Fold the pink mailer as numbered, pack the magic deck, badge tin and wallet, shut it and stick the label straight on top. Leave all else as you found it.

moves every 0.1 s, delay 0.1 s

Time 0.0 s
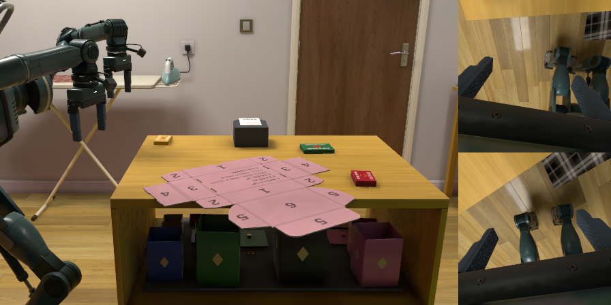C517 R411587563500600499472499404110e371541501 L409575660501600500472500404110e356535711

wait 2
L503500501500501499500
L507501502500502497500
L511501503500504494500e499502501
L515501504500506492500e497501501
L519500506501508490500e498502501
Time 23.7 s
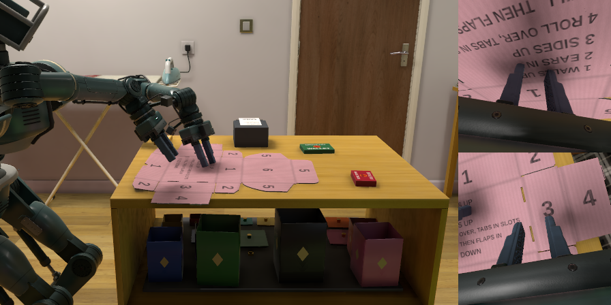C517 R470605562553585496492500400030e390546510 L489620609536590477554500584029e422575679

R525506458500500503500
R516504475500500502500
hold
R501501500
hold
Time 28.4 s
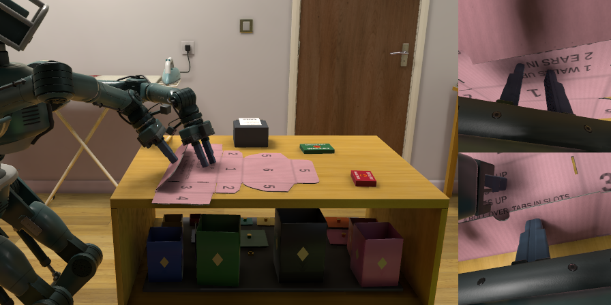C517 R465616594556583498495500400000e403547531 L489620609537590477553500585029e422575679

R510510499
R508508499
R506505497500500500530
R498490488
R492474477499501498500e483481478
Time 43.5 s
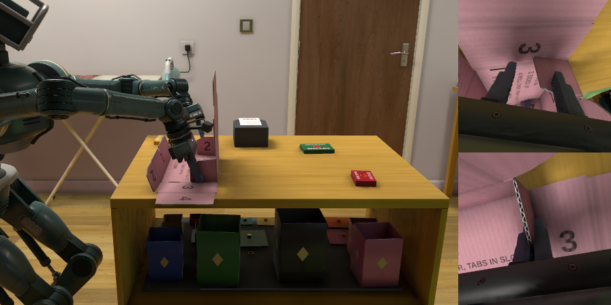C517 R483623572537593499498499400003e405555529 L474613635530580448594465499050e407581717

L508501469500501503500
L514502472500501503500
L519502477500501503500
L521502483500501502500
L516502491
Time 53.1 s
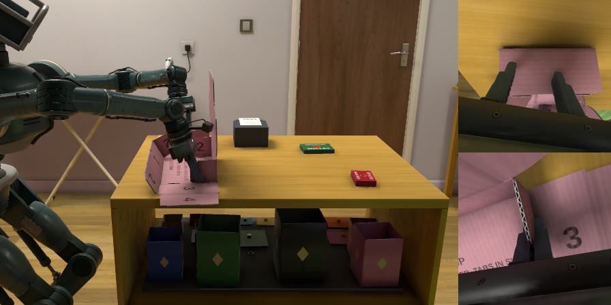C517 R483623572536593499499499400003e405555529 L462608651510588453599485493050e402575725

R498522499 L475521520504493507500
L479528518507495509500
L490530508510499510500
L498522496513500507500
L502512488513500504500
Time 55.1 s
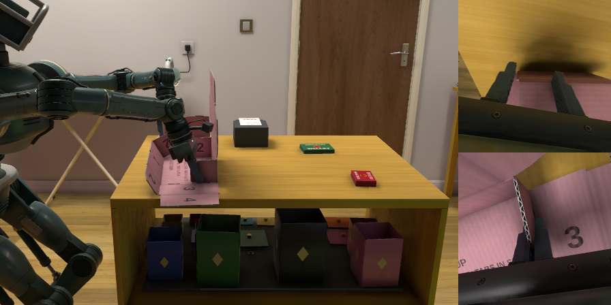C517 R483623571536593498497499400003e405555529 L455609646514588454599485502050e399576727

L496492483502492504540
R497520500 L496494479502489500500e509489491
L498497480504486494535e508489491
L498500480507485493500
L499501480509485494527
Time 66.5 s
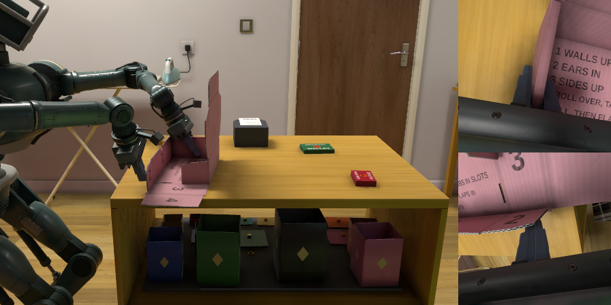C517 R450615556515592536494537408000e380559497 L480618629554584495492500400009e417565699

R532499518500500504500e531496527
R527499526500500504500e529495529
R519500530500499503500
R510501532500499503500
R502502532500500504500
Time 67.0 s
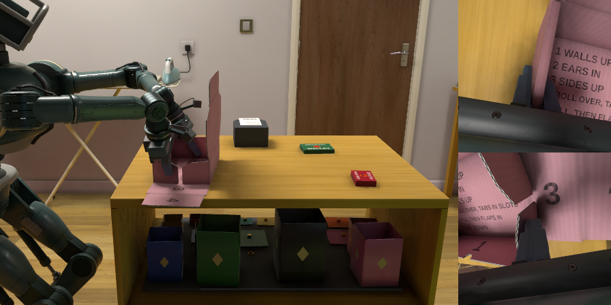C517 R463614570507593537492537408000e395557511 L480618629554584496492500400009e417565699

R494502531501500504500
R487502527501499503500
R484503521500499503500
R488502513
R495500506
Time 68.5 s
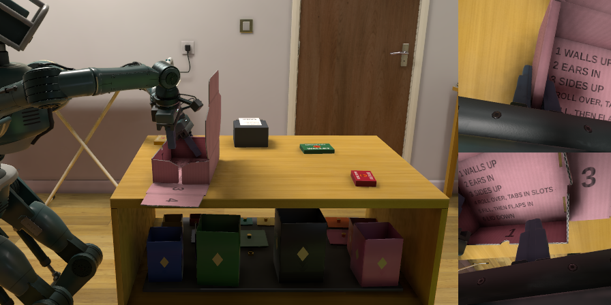C517 R463600580502597524491524403000e400547524 L480618629554584495492500400009e417565699

hold
hold
R502502480501500498500
R502503461502501497500
R501503452503501497500
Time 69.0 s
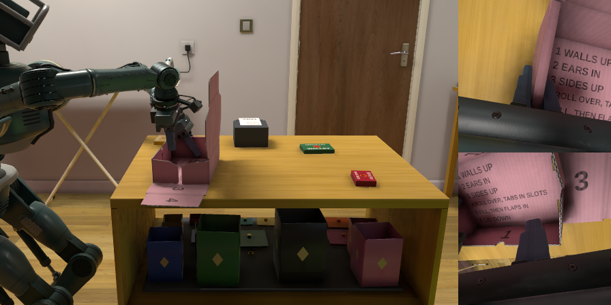C517 R463601569505596526491527404000e397549518 L480618629554584495492500400009e417565699

R501503454502500497500
R501506455502500497500e481505475
R501511456502500497500
R501517458502500498500
R501524460502500498500
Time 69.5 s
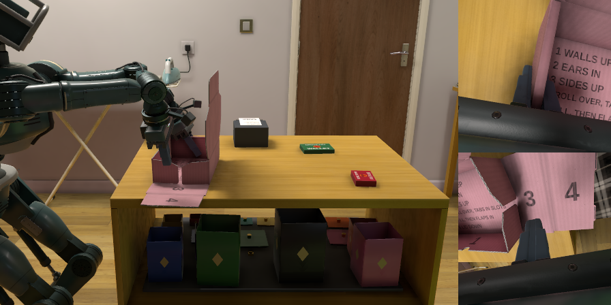C517 R463605547510595530493531405000e387554504 L480618629554584495492500400009e417565699

R501527462503501498500
R501528463503501499500
R501530467503500499500
R501533472503500499500
R502533485504500499500e497515496
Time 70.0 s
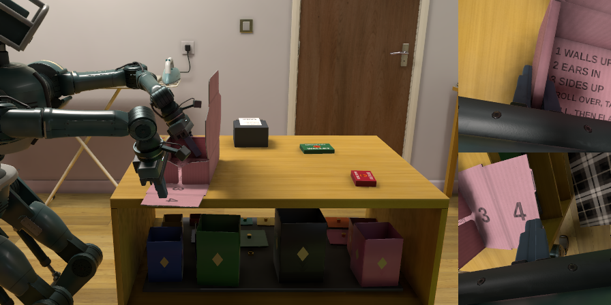C517 R462621528513592536493537407000e381564497 L480618629554584495492500400009e417565699

R502530498505500499500e501511499
R502518507507500499500e500510499
R503504512510500499500e500511499
R503492510510499499500e498512498
R502485506509499499500e497513497 Le500506501
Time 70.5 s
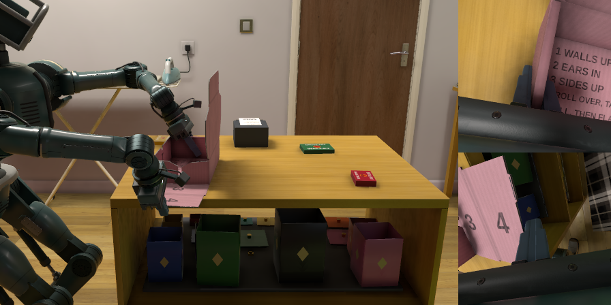C517 R463627530515586549495550414000e381570496 L480618629554584495492500400009e417565699

R501482507507500500500e496506498
R502483510505500500500
R502484515504499500500
R502485518504499500500
R503489519503499500500
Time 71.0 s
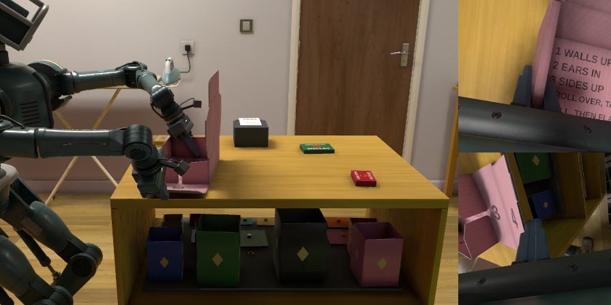C517 R463616536516580558495559419000e380571496 L480618630554584495492500400009e417565699

R503493516502499500500
R503500512
R502507509499500501500
R502518511492500502500
R502525512485500502500
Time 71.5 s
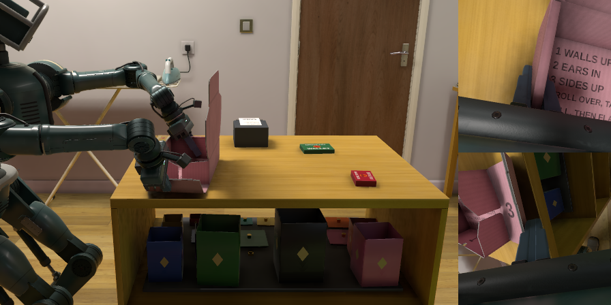C517 R464617540516582555495556418000e382570497 L480618630554584495492500400009e417565699

R502524515482500503500
R502521519482500503500
R503507512485501501500
R501502509491501501500
R501500506503500500500
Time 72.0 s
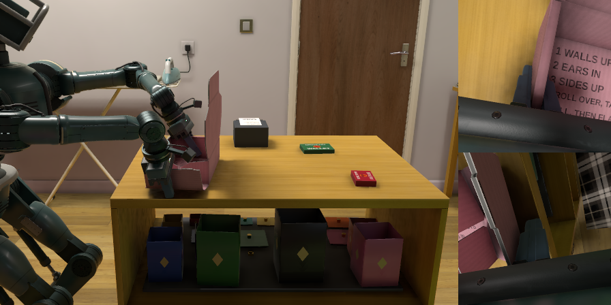C517 R464623547513594531493532406000e388566502 L480618630553584495491500400009e417565699

R502495504513499499500
R502491504517499498500
R502488505518499498500
R502485506519499498500
R503485506518499498540
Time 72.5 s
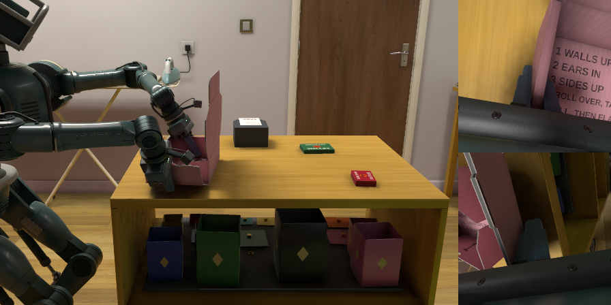C517 R465618550515580558496559420000e384571498 L480618630553584495491499400009e417565699

R503490501514500498540e495505496
R502495497509500499540
R501498496504500500533
hold
R501501500
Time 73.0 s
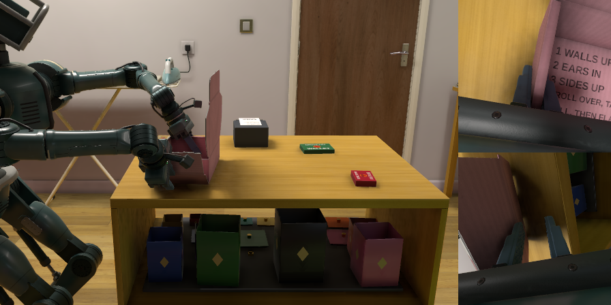C517 R465614549516570569497571429043e382573497 L480618630553584494491498400009e417565699

hold
hold
R500497509500500501516
R500494518500499502500
R501492522501499502500
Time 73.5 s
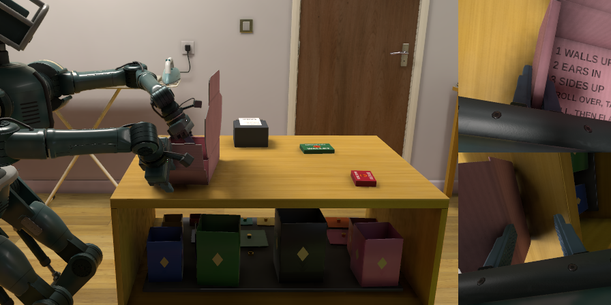C517 R465613553515571569496570429060e383572498 L480618629553584494490499400009e417565699

R503491521501499502500
R505489521500499502500
R506489522500499502500
R507493522500499502500
R509496522
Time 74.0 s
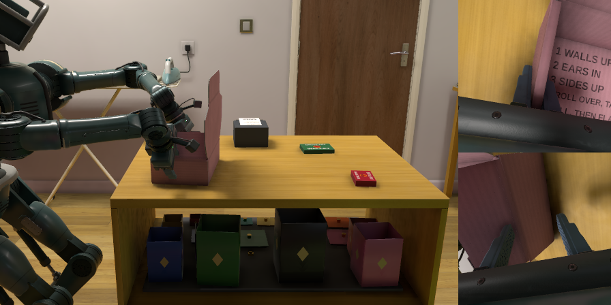C517 R467607566511571570495570429060e389570503 L480618629553584495491499400009e417565699

R510497524501500502500
R510498524500500502500
R508502517494501500500
R505505507487502498500e505484507
R504506503484502497500e503481506
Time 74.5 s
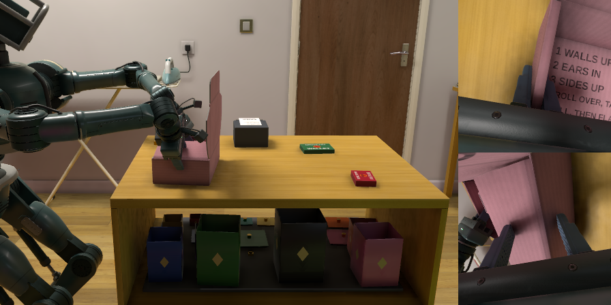C517 R470606574513578561495562421060e395566509 L480618630553584495492500400009e417565699

R505507502484502498497e505483509
R505507502484502498500
R505507501484503497500
R504508500486503497500
R504509500488502496500
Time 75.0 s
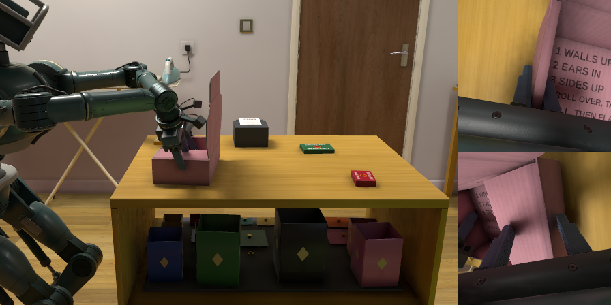C517 R472608574519590538494540408060e397558514 L480618630553584495492500400009e417565699

R504510499488502495500
R504509498488503495493
R504509499488503495500
R504510499488502495497
R504512498488502494500
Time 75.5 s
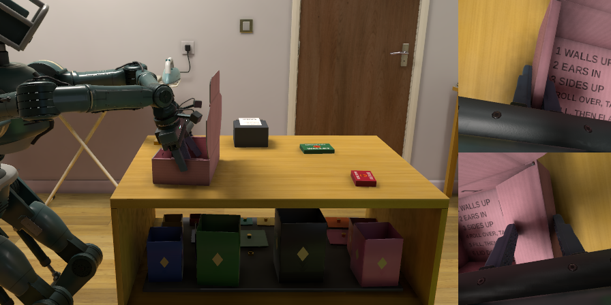C517 R473612574530594516493519402048e399553518 L480618630553584495492500400009e417565699

R503513497488503492493
R502514496488503491500
R502515496488502491492
R503516496491502489494
R503516497495502488495e500498501
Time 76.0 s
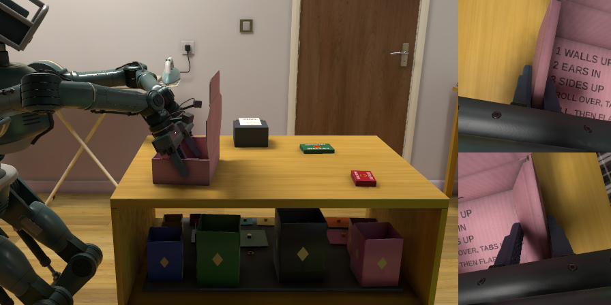C517 R474618572548588495490500400036e399550521 L480618630553584495492500400009e417565699

R502513496497501492500
R501507496499500497486
R500506493
R500506492499500500490
R501507494499500500490
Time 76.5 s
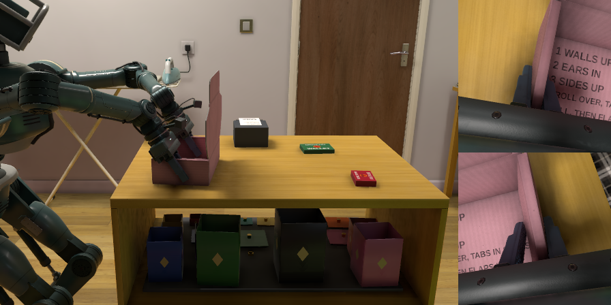C517 R474620570554584494489500401022e398550519 L480618629553584495491499400009e417565699

R502507495498500500490
R502507496498500500490
R502507497498500500490
R502507498498500500491
hold
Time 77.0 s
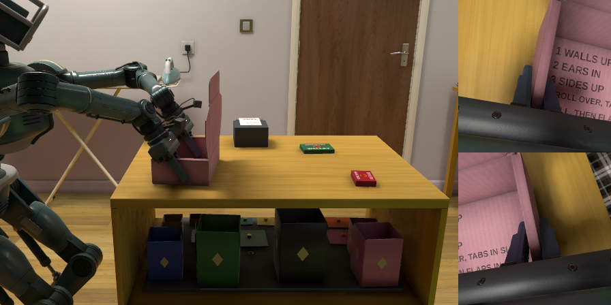C517 R474620569554584493488499401014e398550519 L480618629553584495491500400009e417565698

hold
R503504499499499500505
R503501498
R503500498
R503500498
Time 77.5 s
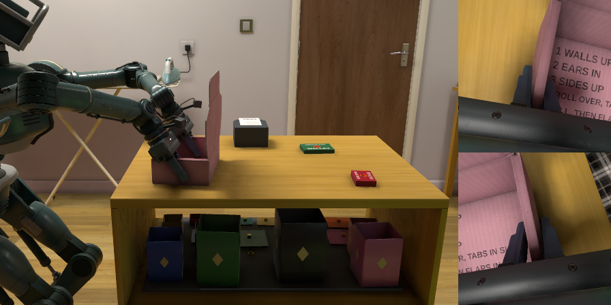C517 R474619569554584493489499401020e398550519 L480618629553584495491500400009e417565699

hold
R503501498499500500480
hold
R502501498500500500500
hold
hold
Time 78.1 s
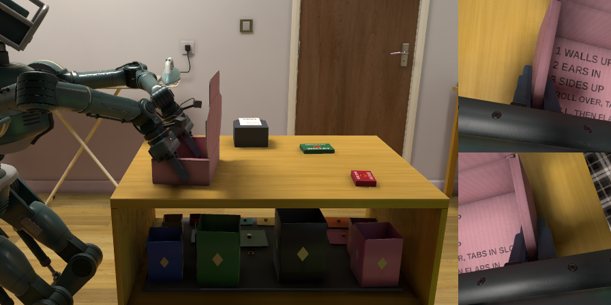C517 R474619569554584494490499400009e398550518 L480618629553584495492500400009e417565698

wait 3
R503511500499500500506
R503518500
R502522500
R502522499499501500506
R502522499
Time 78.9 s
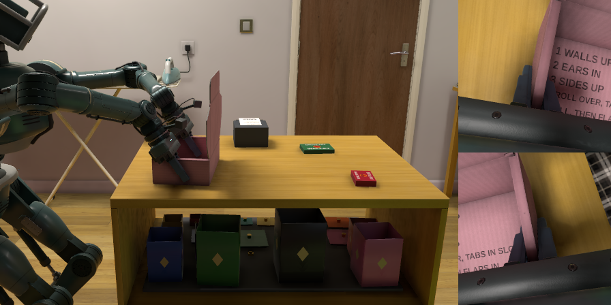C517 R474620569554584494490499400010e398550519 L480618630553584495492499400009e418565698

hold
hold
R502521499498501499510
R502522497495502500506
R502521496493502499504
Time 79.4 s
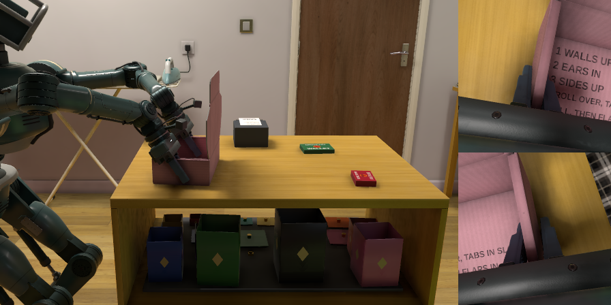C517 R474621568552585491490495401016e399550520 L480618630553584495492499400009e418565698

R503521496493503498500
R503522496493503499500
hold
hold
R503522499497502498500
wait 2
R504509502502500497509 L502506502502500499523
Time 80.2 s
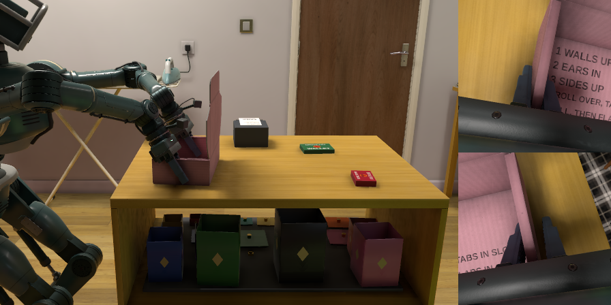C517 R474621567551585486489490401023e400550522 L480618630553584495492500400009e418565698

R505495505507498497500 L503495503503500498500
R505475504506498496500 L503476503
R502457502503500496540 L500458501499500498540
R493454501502501499540e488477495 L492453502498500499540
R485460499503502501540 L484460506498499500540
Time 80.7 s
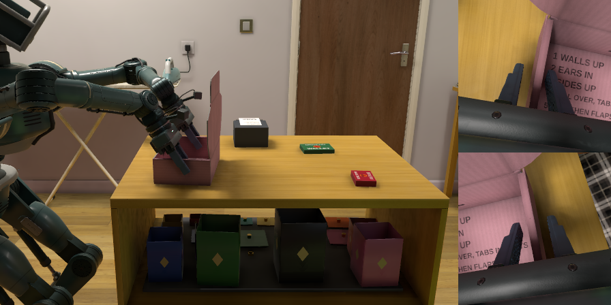C517 R474606569553585495491500400049e395544517 L479603631555584496492501400045e416558700

R472470496504506504540 L473471512498499500535
R461480494505510506539 L463480517498498500500
R455485494505511507500 L459485519
R454487494506511508500 L458488519499498501500
R454488493506510508500e478491484 L457488519499497501500
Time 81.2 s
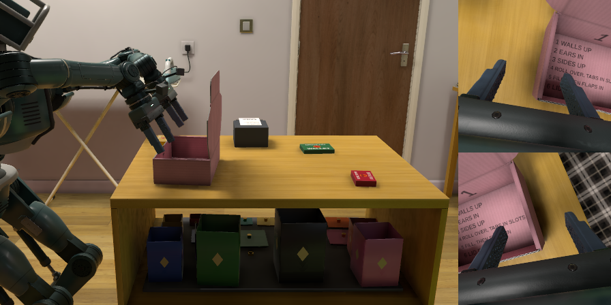C517 R456594566545589495476507403090e384538509 L462592638555583495494498400080e408552713

R454488494506510508500 L458488520499497500500
R454488494505511508500 L458487520498498500500
R457489494505510508500 L460488518498498501500e479493521
R473493496503506505500 L476493511
R491498499 L492499503
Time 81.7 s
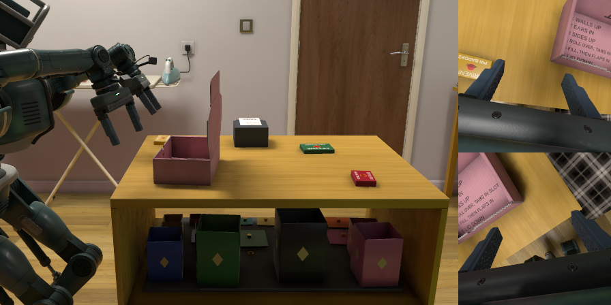C517 R432587563532595497457512410097e373535501 L440585648555583495498495400080e398549725

hold
hold
hold
hold
R499501500 L500500501
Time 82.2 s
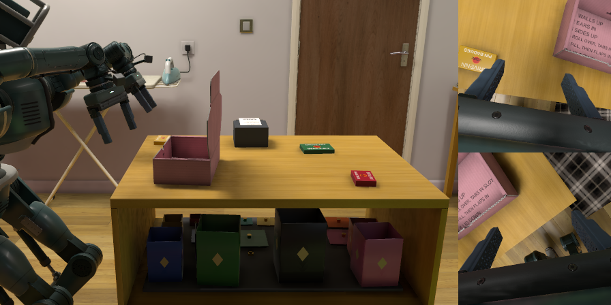C517 R432587563531595497457512411097e374535501 L439585649555584495498495400080e398549725

R498500500 L498498501
hold
hold
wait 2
B500501499
B499504498
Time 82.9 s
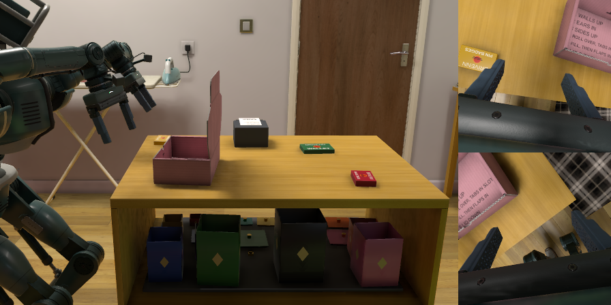C517 R431587563531595497457512411097e373535501 L439584649555584495498495400080e398549725

B498507497
B498509496
B498511495
B497514494
B496517493
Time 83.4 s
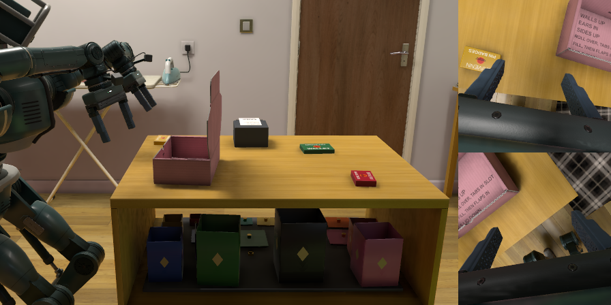C517 R430587566531595497455512411097e371535506 L439585652555584494497495400080e399549729

B495519492
B495520491
B494522489
B494525488
B494527488
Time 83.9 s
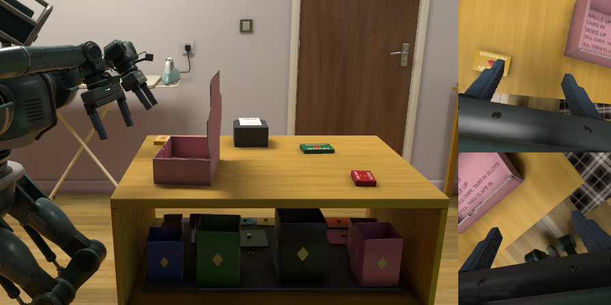C517 R426587574531595496452512413097e365535517 L438585659554584492493495400080e401549738

B493528488
B493530487
B492532486
B492533485
B492534484
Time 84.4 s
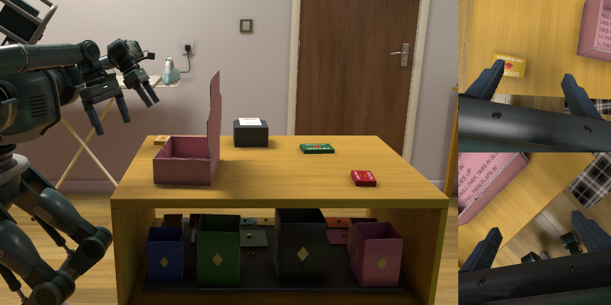C517 R422587586531595494448512415097e357535532 L438585671554584490488495401080e405549752

B492536484
B491537484
B491537483
B491538483
B491539483
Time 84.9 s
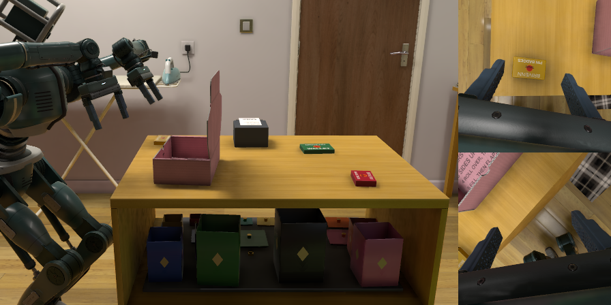C517 R417587601530595492443512419097e349535551 L438584684553584486482495402080e411549767

B491540482
B491540482
B491540482
B490539482
B490539483
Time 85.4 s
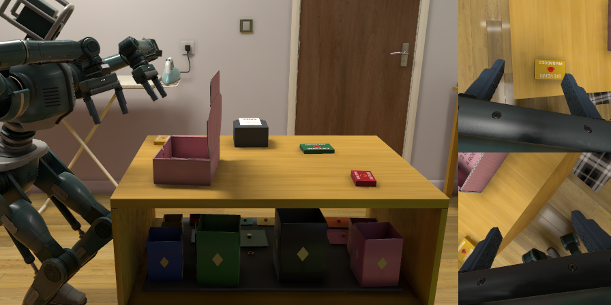C517 R413587617530595490437512423097e341535572 L440585699552584483475495403080e418549784

B491539483
B491539483
B491538483
B491537483
B492536483
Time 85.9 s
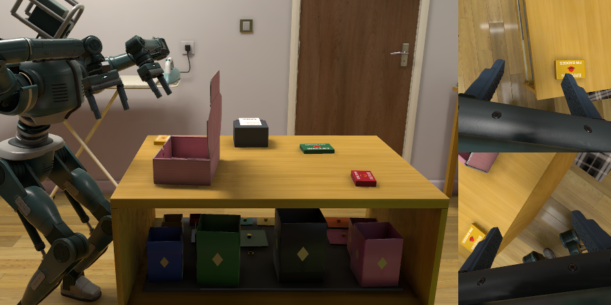C517 R409587635529595488432512428097e336535593 L442584714551584479468495405080e426549799

B492535484
B492534485
B492533486
B492531486
B493529487
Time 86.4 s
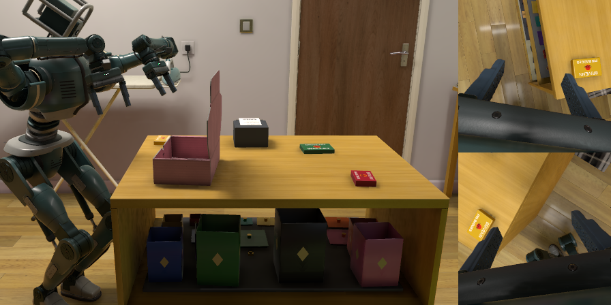C517 R408587647528595486428512432097e332535612 L445585725549584476463495407080e434549812

B494527488
L500500500 B494526489
B494524489
B495522490
B495519491
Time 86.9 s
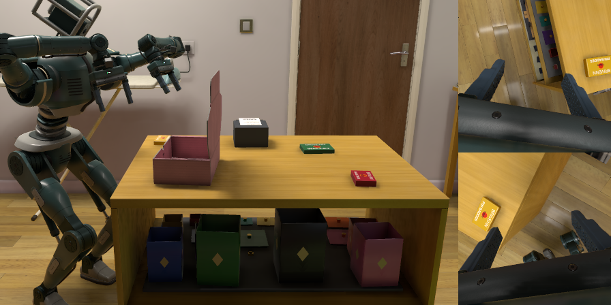C517 R407587658528595485425512435097e330535625 L448585734548584474459495409080e441549821

B496517492
B496515493
B497513495
B497510496
B498508496
